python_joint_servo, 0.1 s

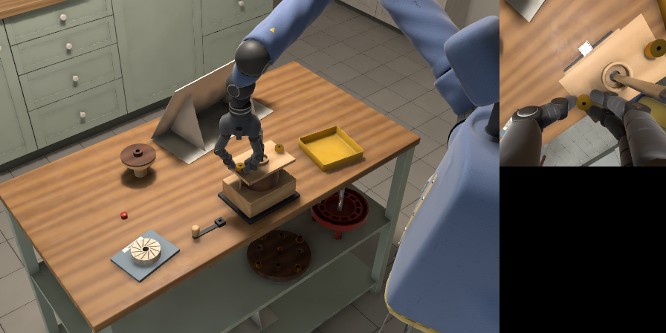R joints 126 22 -124 115 -58 22 -26, 676 -53 1020, 0 0 -100, -90 -43 0, 22, tips 0 -23 176, 15 21 177, -15 21 177. Torso joints 660. Camera 24 1093 2122, 36 -67 -64, -87 -49 1
arm.servo_j([2.205, 0.378, -2.170, 2.013, -1.020, 0.384, -0.454])
arm.gripper.move(0.022)
arm.move_thumb(0.000, -0.023, 0.176)
arm.move_index(0.015, 0.021, 0.177)
arm.move_middle(-0.015, 0.021, 0.177)
torso.move(0.660)

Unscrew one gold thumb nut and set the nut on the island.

arm.servo_j([2.173, 0.398, -2.122, 2.010, -1.072, 0.369, -0.030])
arm.gripper.move(0.024)
arm.move_thumb(0.000, -0.024, 0.176)
arm.move_index(0.015, 0.022, 0.178)
arm.move_middle(-0.015, 0.023, 0.178)
